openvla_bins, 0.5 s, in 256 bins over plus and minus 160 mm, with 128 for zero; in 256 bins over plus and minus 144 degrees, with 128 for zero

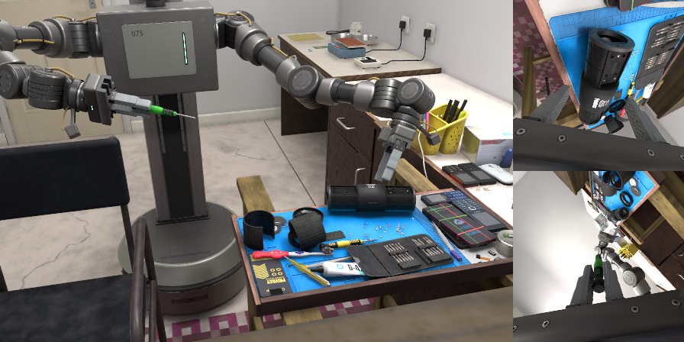R -241 -135 984, 98 18 8, -16 53 83, 16. L 309 12 1107, -38 92 -1, -8 -4 -100, 86. Camera 611, -3 -89 -46

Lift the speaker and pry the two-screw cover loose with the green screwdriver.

128 128 128 128 128 128 0 128 128 128 128 128 128 199
